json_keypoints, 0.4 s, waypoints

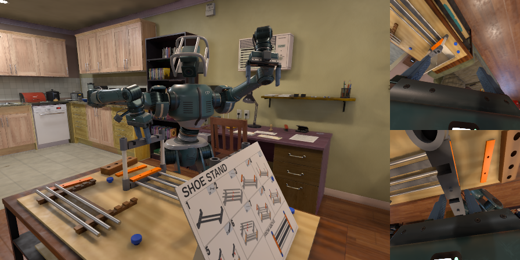R 352 -354 199, -13 22 -97, -86 -52 0, 43. L 557 99 445, 29 -18 -94, 35 93 -7, 110. Base. Camera 1301 -518 436, -90 38 -20, 39 92 0
{"right": {"points": [367.9, -380.6, 315.4, 379.1, -337.9, 199.4, 325.2, -370.4, 199.3]}, "left": {"points": [522.4, 120.9, 558.3, 579.8, 160.0, 440.8, 534.0, 38.7, 450.0]}, "base": [0.0, 0.0, 0.000]}

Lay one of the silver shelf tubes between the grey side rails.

{"right": {"points": [374.8, -392.5, 366.6, 378.5, -355.0, 250.5, 340.8, -378.9, 250.2]}, "left": {"points": [522.7, 120.9, 558.0, 580.1, 159.9, 440.5, 534.3, 38.6, 449.7]}}
